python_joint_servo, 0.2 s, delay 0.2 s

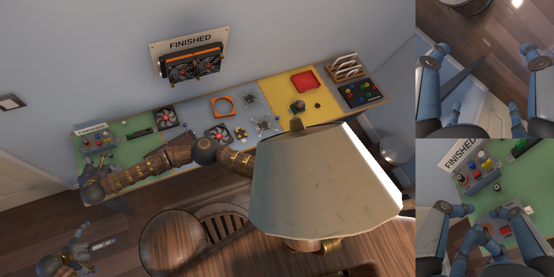R joints -44 74 -84 59 -143 83 87, 464 560 949, 55 20 -81, -76 -27 -59, 0, tips 0 -45 179, 27 0 179, 0 -26 113, -27 0 179. L joints -28 -44 79 106 57 -93 -39, 167 680 733, 18 -17 -97, -98 -6 -17, 195, tips 0 110 179, 110 0 179, 0 -110 179, -110 0 179. Torso joints 360. Base. Camera 75 211 2048, 37 -15 -92, -23 -97 7
right.servo_j([-0.768, 1.288, -1.472, 1.036, -2.495, 1.448, 1.514])
right.gripper.move(0.000)
right.move_thumb(0.000, -0.045, 0.179)
right.move_index(0.027, 0.000, 0.179)
right.move_middle(0.000, -0.026, 0.113)
right.move_ring(-0.027, 0.000, 0.179)
left.servo_j([-0.496, -0.765, 1.383, 1.851, 0.997, -1.626, -0.687])
left.gripper.move(0.195)
left.move_thumb(0.000, 0.110, 0.179)
left.move_index(0.110, 0.000, 0.179)
left.move_middle(0.000, -0.110, 0.179)
left.move_ring(-0.110, 0.000, 0.179)
torso.move(0.360)
base.move(0.000, 0.000, 0.000)

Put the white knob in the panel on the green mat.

right.servo_j([-0.510, 1.275, -1.532, 1.268, -2.537, 1.359, 1.396])
right.move_index(0.028, 0.000, 0.180)
left.servo_j([-0.496, -0.765, 1.384, 1.849, 0.997, -1.625, -0.689])
